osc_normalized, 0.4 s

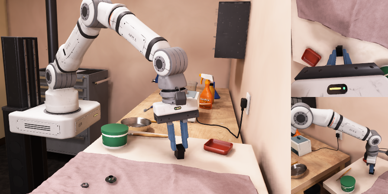R 645 -359 36, 16 1 -99, -90 -42 -15, 21. Camera 719 -1016 311, -25 94 -22, 97 26 3

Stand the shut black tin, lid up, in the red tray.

[0.003, 0.012, -0.022, -0.210, 0.121, 0.011, 0.77]
